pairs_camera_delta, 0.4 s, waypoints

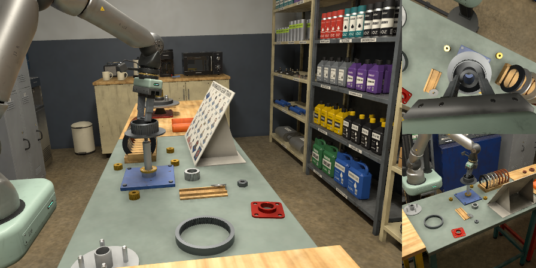R -182 -56 1037, -13 98 14, -60 -19 78, 42. Base. Camera 1247, -3 -96 -26

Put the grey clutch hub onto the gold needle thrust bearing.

position x=+3 y=+60 z=+16 grip=-10 | base forward=+0 left=+0 turn_left=+0.0
